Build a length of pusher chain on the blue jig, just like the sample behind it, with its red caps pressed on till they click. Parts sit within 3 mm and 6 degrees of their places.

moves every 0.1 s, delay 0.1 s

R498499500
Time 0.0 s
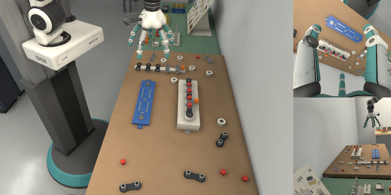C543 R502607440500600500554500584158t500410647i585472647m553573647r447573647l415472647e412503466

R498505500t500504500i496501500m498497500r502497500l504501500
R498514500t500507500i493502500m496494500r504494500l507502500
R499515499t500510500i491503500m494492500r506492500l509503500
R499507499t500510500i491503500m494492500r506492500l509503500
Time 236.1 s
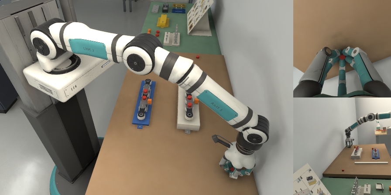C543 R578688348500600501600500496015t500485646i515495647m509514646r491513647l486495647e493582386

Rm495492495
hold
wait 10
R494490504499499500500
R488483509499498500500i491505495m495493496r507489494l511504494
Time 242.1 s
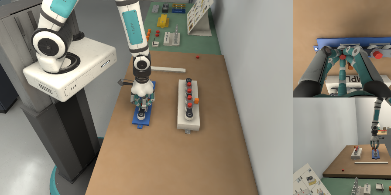C543 R491677426499600500589500545019t500484646i517494647m511515647r491514647l485495647e463516425

Rt500499500i501500500m501501500r499501500l499500500
Rt500497499i502499499m502502499r498502499l497499499
Ri503499499
Rt500499500i502500500m501501500r499501500l498499500
Rt500499501m500500501r498501501l497499501
R499491500
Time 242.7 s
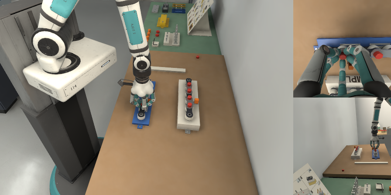C543 R491677426499600500589500545023t500481645i520494646m513517646r490516646l483494646e463516425

R499479500t500499501
R498468500
R498461500
R499464500t500499500
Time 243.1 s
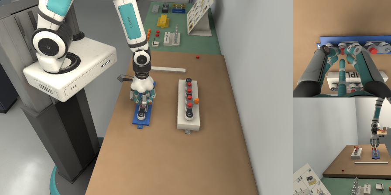C543 R491667426500600500589500545024t500480646i520494647m512516647r489516647l481494647e450508424

R499474500
R500485500
hold
hold
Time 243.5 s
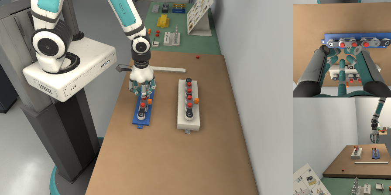C543 R491657427500600500589500545025t500479646i520494647m512516647r489516647l481494647e442505424

hold
R499499499
B500501500
B497505500
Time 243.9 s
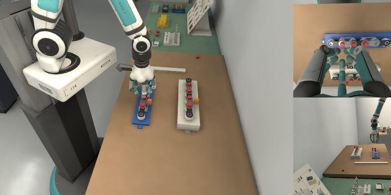C543 R491657427499600500589500545025t500479646i520494647m512516647r489516647l481494647e442505424

B493513500
B489521500
R499499502499500500500 B486529500
B482535500
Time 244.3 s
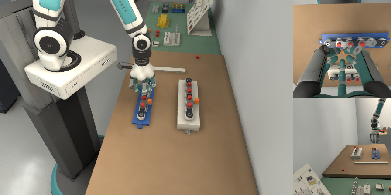C543 R492657432500600501589500545025t500479646i520494647m512516647r489516647l481494647e442505430

B480539499
B479542499
B478543500
B478543500
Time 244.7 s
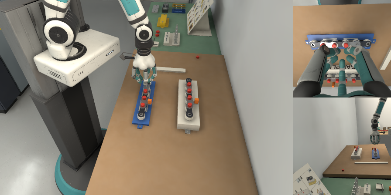C543 R494657453499600500589501545025t500479646i520494647m512516647r489516647l481494647e445505454

B479541499
B481537499
B484531500
B488524500
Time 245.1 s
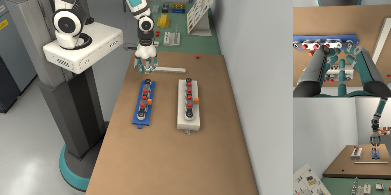C543 R496657471499600500589501545025t500479646i520494647m512516647r489516647l481494647e446505468

B492516500
B496508500
hold
hold
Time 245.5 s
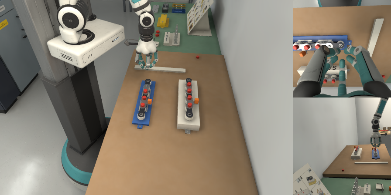C543 R496657479499600500589501545025t500479646i520494647m512516647r489516647l481494647e447505477

R500500500
hold
hold
hold
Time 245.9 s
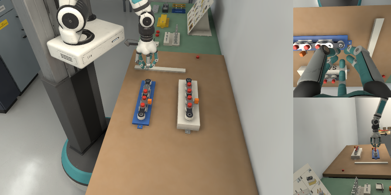C543 R497657479499600500589501545025t500479646i520494647m512516647r489516647l481494647e447505477

hold
R509501507t500498500i502499500m501502500r498502500l497499500
R521504517t500497500m501503500
R531507525i502499500r498502500
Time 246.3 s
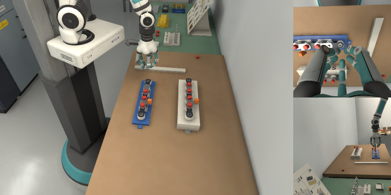C543 R499657481499600500589501545027t500478646i521494647m513517647r488517647l480493647e451507478

R536508529
R538507531
R539507531501500499500
R539507531
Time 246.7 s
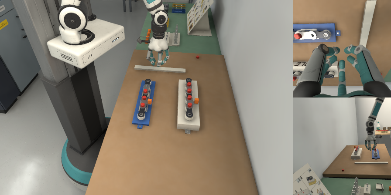C543 R513661493499600499589501545031t500476646i522493647m513519647r486519647l478493647e460512483

R539508531
R539508531
R539508532
R539507532
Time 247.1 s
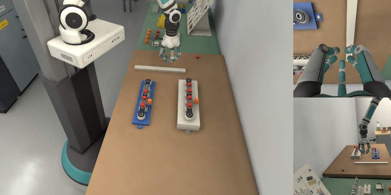C543 R531664507499600500589501545031t500476646i522493647m513519647r486519647l478493647e472520490

R539507531
R539507531
R539507531
R539507531
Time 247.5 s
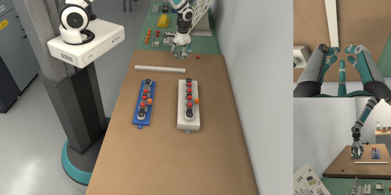C543 R549668521499600500589501545031t500476646i522493647m513519647r486519647l478493647e482532498

R539508531
R539508532
R538507532
R536506529
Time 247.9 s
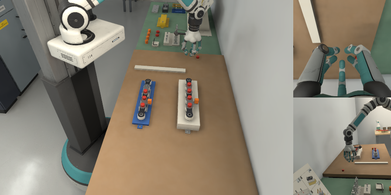C543 R566672535499600500589501545031t500476646i522493647m513519647r486519647l478493647e491548505

R532506525
R523504519
R515502513
R507499506
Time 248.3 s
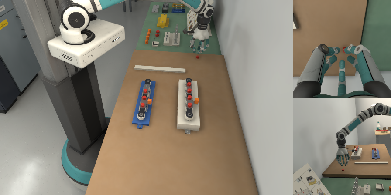C543 R581675547499600500589501545031t500476646i522493647m513519647r486519647l478493647e497569510

R501499501500499499500
hold
hold
R499507500
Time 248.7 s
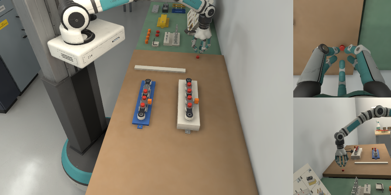C543 R582675548500600500589500546031t500476646i522493647m513519647r486519647l478493647e497570510

R499516500
R498521500
R497521500
R497517500
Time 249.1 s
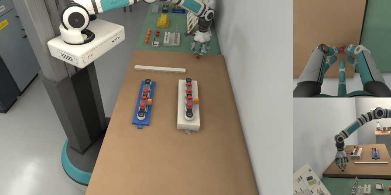C543 R582683549500600500589500546031t500476646i522493647m513519647r486519647l478493647e498576511

R498512500
R498506500
hold
hold
